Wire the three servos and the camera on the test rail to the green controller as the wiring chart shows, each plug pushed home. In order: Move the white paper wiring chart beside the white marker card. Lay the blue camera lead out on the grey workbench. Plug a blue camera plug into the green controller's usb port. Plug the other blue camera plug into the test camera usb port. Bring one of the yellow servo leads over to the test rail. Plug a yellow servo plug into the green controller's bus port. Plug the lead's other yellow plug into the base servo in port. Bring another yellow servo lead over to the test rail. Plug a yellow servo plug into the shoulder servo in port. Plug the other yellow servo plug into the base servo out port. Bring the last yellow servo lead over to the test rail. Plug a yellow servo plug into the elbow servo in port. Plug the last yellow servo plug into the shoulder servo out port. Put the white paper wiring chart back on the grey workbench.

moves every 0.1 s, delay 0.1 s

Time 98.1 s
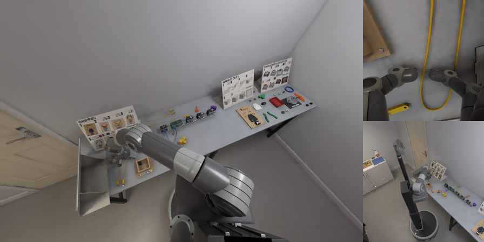C556 R389761328500600500400500494018t500478658i530625657m500519660r470625657e456622307

hold
Rt500504500m500495500
hold
hold
Rt500503500m500495500
Rt500503500
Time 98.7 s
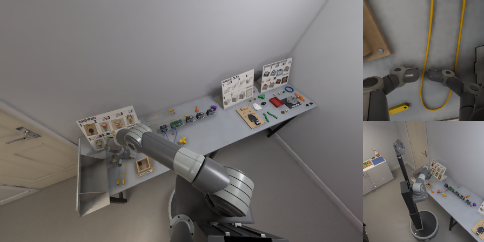C556 R389761328500600500400500494010t500481657i530625657m500515660r470625657e456622307

Rm500496501
Rt500503501m500496501
Rt500504501m500496501
Rm500496500
Rt500504500
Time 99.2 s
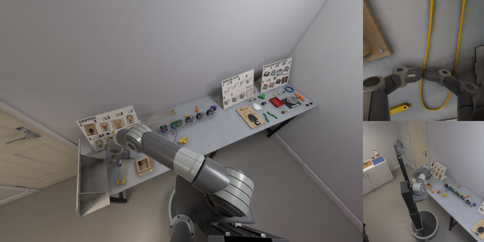C556 R389761328500600500400500494000t500486658i530625657m500508660r470625657e456622307

Rt500504500m500495500
Rt500504500
Rt500504500m500495500
Rt500502499m500496498
Rt500506496i500496503m500490494r500496503
Rt500510494i500492507m500485490r500492506
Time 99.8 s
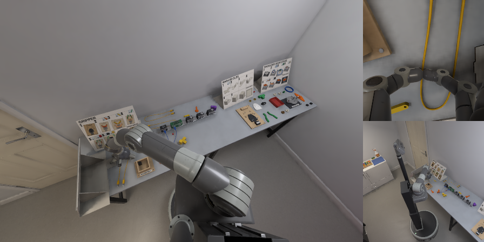C556 R388761328500600500400500494000t500488658i530623659m500507661r470622659e456622307

Rt500510494i500492507m500484490r500493506
Ri500492506r500492506
Ri500491507r500492506
Ri500491507r500492506
Rr500492505
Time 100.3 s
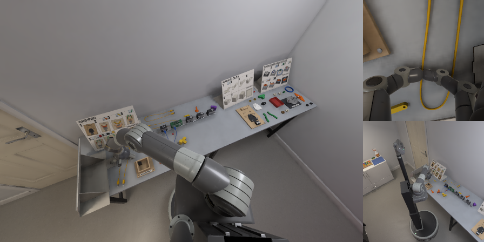C556 R388761328498600500400498494000t500488659i530619662m500506661r470615665e456622307

Rr500492505
R503502499i500492506r500492505
R503500499r500492505
R504494500i500492506r500492505
R503485500i500492506r500492505
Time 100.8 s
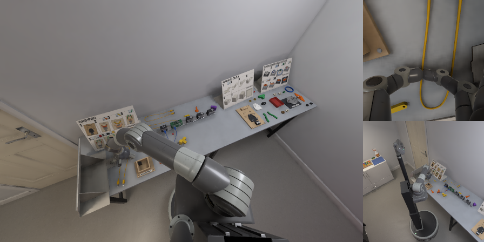C556 R389759328499600500400499494000t500488659i530613667m500506661r470608669e456620308

R502473500t500509494i500492505m500486491r500492505
R500460500i500494504r500492505
R501450500t500510494r500491504
R500440500i500495503m500484490r500494503
R500435498i500497502r500496502
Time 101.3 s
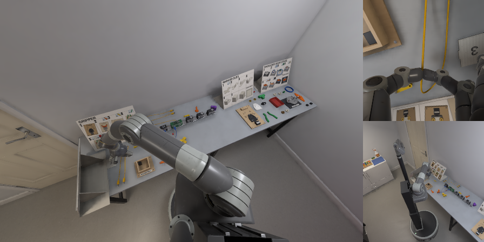C556 R389733328499600501400499494000t500488659i530605672m500506661r470597675e458599308

R500433494r500498501
R499436488t500511493i500498501
R497439480i500500499
R495445469
R493450459i500498501
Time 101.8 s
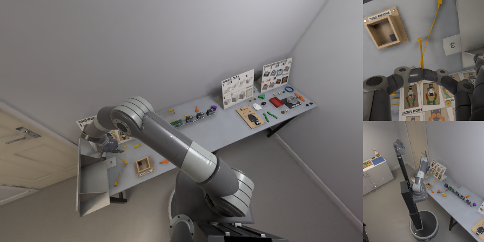C556 R387703319499600500400499494000t500488659i530603673m500506661r470595676e465574301

R492454452i500495503
R490456447i500494503
R490457446i500497501
R492457448i500499500
R493454454i500498501
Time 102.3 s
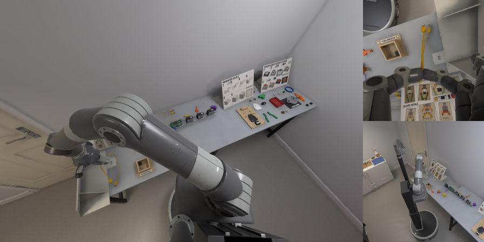C556 R383679292499600501400499494000t500488659i530598675m500506661r470595676e468559286

R494449462i500497501
R495444472
R497441482
R498438491
R500439497
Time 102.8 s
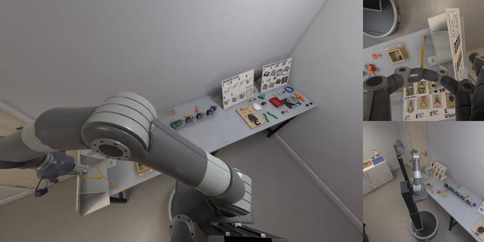C556 R381644278499600500400499494000t500488659i530595676m500506661r470595676e476548277

R501445500
R500455501
R500467501
R500480501
R500490501
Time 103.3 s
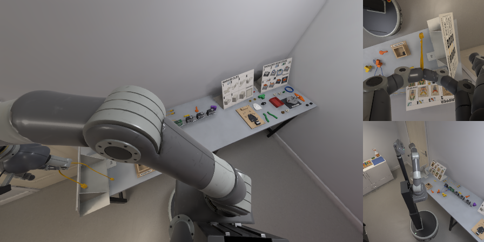C556 R381625278499600500400499493000t500488659i530595676m500506661r470595676e479544275

R500495500
R500499500
hold
hold
hold
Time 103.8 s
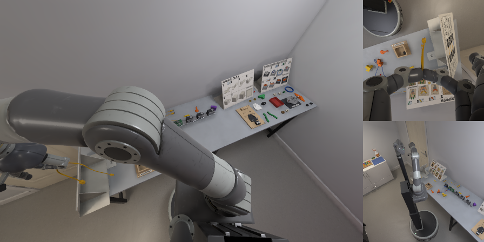C556 R381624278500600500400500494000t500488659i530595676m500506661r470595676e479544275

hold
hold
hold
hold
hold
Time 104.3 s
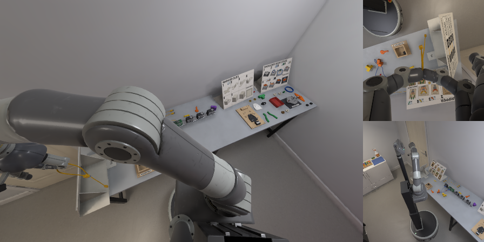C556 R381624278500600500400500494000t500488659i530595676m500506661r470595676e479544275

hold
hold
hold
hold
hold
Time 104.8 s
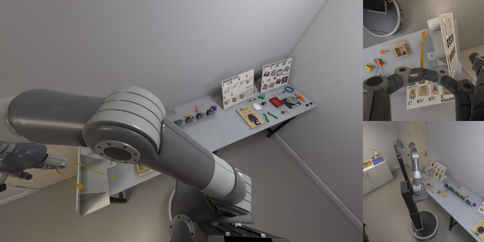C556 R381624278500600500400500494000t500488659i530595676m500506661r470595676e479544275

hold
hold
hold
hold
hold
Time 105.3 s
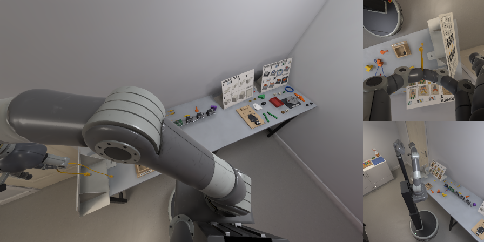C556 R381624278500600500400500494000t500488659i530595676m500506661r470595676e479544275

hold
hold
hold
hold
hold
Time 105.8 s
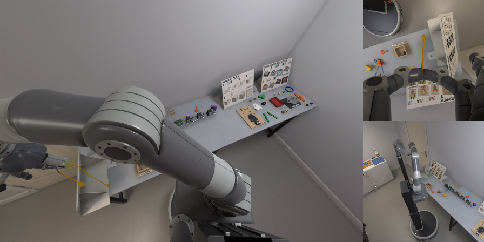C556 R381624278500600500400500494000t500488659i530595676m500506661r470595676e479544275

hold
hold
hold
hold
hold
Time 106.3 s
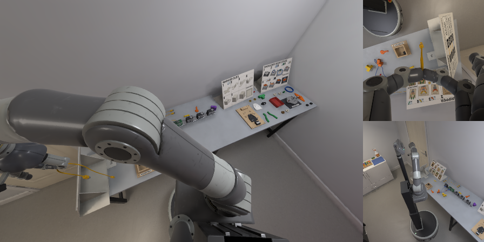C556 R381624278500600500400500494000t500488659i530595676m500506661r470595676e479544275

hold
hold
hold
hold
hold
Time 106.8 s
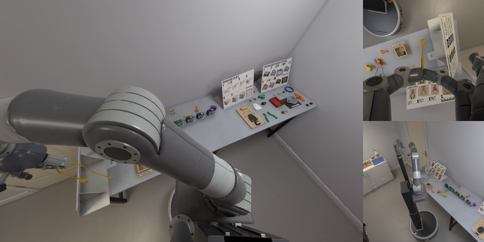C556 R381624278500600500400500494000t500488659i530595676m500506661r470595676e479544275

hold
hold
hold
hold
hold
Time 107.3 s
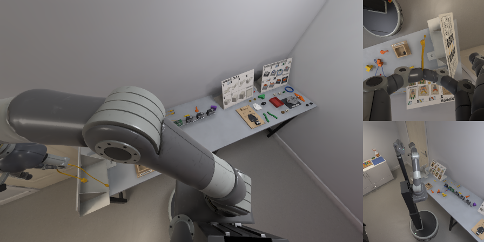C556 R381624278500600500400500494000t500488659i530595676m500506661r470595676e479544275

hold
hold
hold
hold
hold
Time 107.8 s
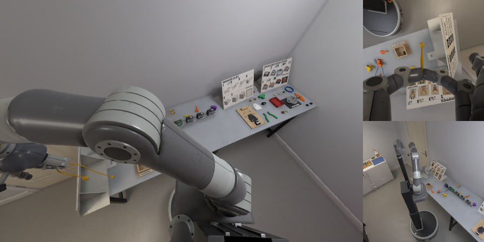C556 R381624278500600500400500494000t500488659i530595676m500506661r470595676e479544275

hold
hold
hold
hold
hold
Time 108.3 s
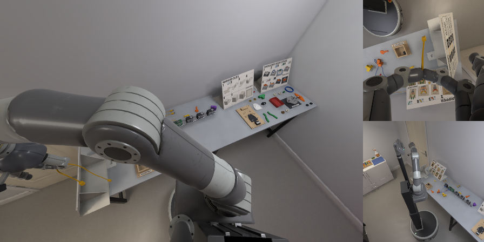C556 R381624278500600500400500494000t500488659i530595676m500506661r470595676e479544275

hold
hold
hold
hold
hold
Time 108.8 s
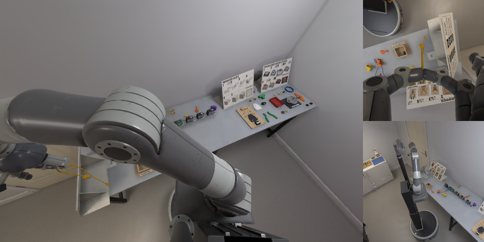C556 R381624278500600500400500494000t500488659i530595676m500506661r470595676e479544275

hold
hold
hold
hold
hold
